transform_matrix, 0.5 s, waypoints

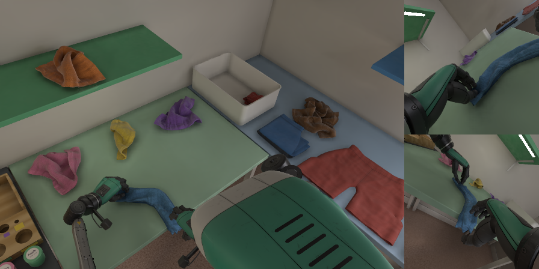R 378 -63 17, 39 -3 -92, 92 -6 39, 62, tips 15 8 124, 21 85 125, 4 85 125, -13 85 122, -28 88 110. L 613 16 22, 15 -49 -86, -27 82 -51, 5, tips 15 -37 124, 21 -57 126, 4 -57 126, -13 -57 122, -28 -60 109. Base. Camera 9 265 1015, 48 -50 -72, -65 -75 9
right matrix: 0.070 0.920 0.386 0.378 0.998 -0.065 -0.028 -0.063 -0.001 0.387 -0.922 0.017; gripper: 0.062; thumb: 0.015 0.008 0.124; index: 0.021 0.085 0.125; middle: 0.004 0.085 0.125; ring: -0.013 0.085 0.122; little: -0.028 0.088 0.110
left matrix: -0.952 -0.266 0.152 0.613 -0.307 0.817 -0.489 0.016 0.006 -0.512 -0.859 0.022; gripper: 0.005; thumb: 0.015 -0.037 0.124; index: 0.021 -0.057 0.126; middle: 0.004 -0.057 0.126; ring: -0.013 -0.057 0.122; little: -0.028 -0.060 0.109
base: 0.000 0.000 0.000

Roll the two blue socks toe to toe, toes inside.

right matrix: 0.076 0.750 0.657 0.385 0.997 -0.059 -0.048 -0.063 0.003 0.659 -0.752 0.008
left matrix: -0.952 -0.267 0.152 0.613 -0.307 0.817 -0.489 0.016 0.006 -0.512 -0.859 0.022; gripper: 0.006; thumb: 0.015 -0.036 0.125
